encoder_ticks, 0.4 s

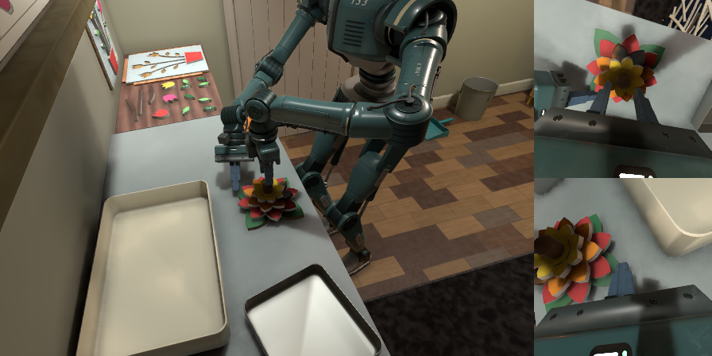R joints 44 -3 -52 61 -132 53 -25, 551 138 28, 29 62 -73, 91 -42 0, 0. L joints 74 45 -81 95 -102 89 -140, 485 220 113, 0 1 -100, 16 99 1, 40. Torso joints 421. Base. Camera 736 822 702, -28 -68 -68, -90 43 -5
2546,2015,1456,2744,546,2646,1768,0,2889,2559,1123,3128,891,3056,456,40,421,0,0,2048

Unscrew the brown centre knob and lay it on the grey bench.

2544,2012,1454,2733,548,2639,1762,0,2848,2554,1107,3109,862,3005,447,40,420,0,0,2048
